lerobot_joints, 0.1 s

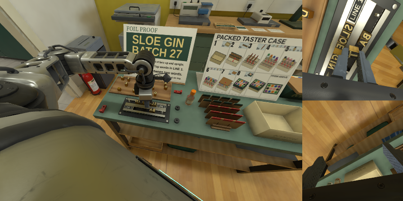R joints 154 85 -128 128 -70 107 -135, 286 -339 256, 0 0 -100, 0 100 0, 110. L joints 61 58 -71 128 -106 94 10, 336 205 70, 0 0 -100, -84 -54 0, 18. Torso joints 407. Base. Head 31 52. Camera 104 39 453, 53 32 -79, 52 -85 0
{"right_j1.pos": 154.5, "right_j2.pos": 85.2, "right_j3.pos": -128.1, "right_j4.pos": 128.4, "right_j5.pos": -69.6, "right_j6.pos": 107.4, "right_j7.pos": -135.4, "right_grip.pos": 100, "left_j1.pos": 61.2, "left_j2.pos": 57.6, "left_j3.pos": -71.4, "left_j4.pos": 128.1, "left_j5.pos": -105.8, "left_j6.pos": 94.2, "left_j7.pos": 9.9, "left_grip.pos": 16, "t1.pos": 406.9, "forward.pos": 0.0, "left.pos": 0.0, "turn_left.pos": 0.0, "pan.pos": 31.5, "tilt.pos": 52.0}

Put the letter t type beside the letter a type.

{"right_j1.pos": 154.5, "right_j2.pos": 85.3, "right_j3.pos": -128.1, "right_j4.pos": 128.4, "right_j5.pos": -69.6, "right_j6.pos": 107.4, "right_j7.pos": -135.4, "right_grip.pos": 100, "left_j1.pos": 61.0, "left_j2.pos": 57.3, "left_j3.pos": -72.5, "left_j4.pos": 130.1, "left_j5.pos": -106.6, "left_j6.pos": 94.0, "left_j7.pos": 1.1, "left_grip.pos": 13, "t1.pos": 407.0, "forward.pos": 0.0, "left.pos": 0.0, "turn_left.pos": 0.0, "pan.pos": 31.4, "tilt.pos": 52.0}
